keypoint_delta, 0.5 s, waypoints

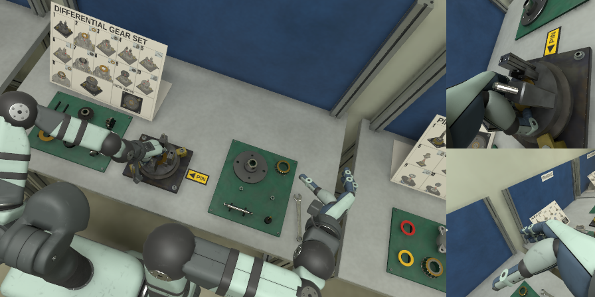R 305 660 271, -16 35 92, 98 1 17, 81, tips 13 -10 103, 18 89 104, 3 90 105, -11 90 102. L -91 1116 489, -5 100 7, -81 0 -59, 16, tips 14 -18 90, 15 -57 91, 5 -36 62, -8 -33 57. Base. Camera 2039, 12 89 43, 99 -13 0

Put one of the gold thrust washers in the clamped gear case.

R499499499500501501500501501 L499431499503500503496500498t500497500i501500500m500500501r500500501 B500500500
